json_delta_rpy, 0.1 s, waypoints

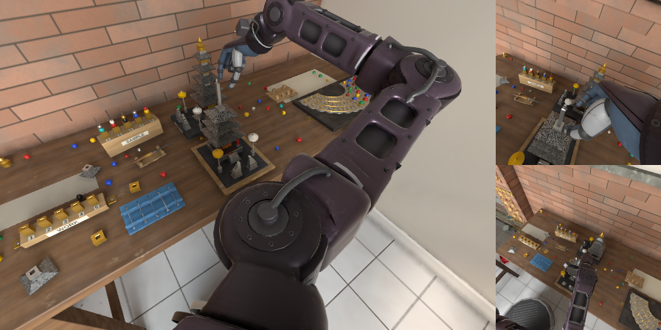R 258 -575 1050, 29 27 -92, 74 -67 4, 25, tips 12 13 104, 12 66 105, 5 36 62, -8 34 55, -18 33 49. Base. Head -75 49. Camera 69 -79 1329, 17 -63 -75, -97 -26 0

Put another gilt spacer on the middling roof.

{"arm": {"position": {"x": 1.2, "y": 7.4, "z": 19.6}, "rotation": {"roll": 1.6, "pitch": 0.6, "yaw": 1.8}, "thumb": {"thumb_x": 0.2, "thumb_y": -0.4, "thumb_z": 0.0}, "index": {"index_x": 0.0, "index_y": 0.2, "index_z": 0.0}, "middle": {"middle_x": 0.2, "middle_y": 0.2, "middle_z": -0.9}, "ring": {"ring_x": -0.1, "ring_y": 0.2, "ring_z": -0.7}, "little": {"little_x": 0.3, "little_y": 0.1, "little_z": -0.2}}, "base": {"forward": 0.1, "left": -0.1, "turn_left": 0.0}, "head": {"pan": 0.8, "tilt": 0.1}}
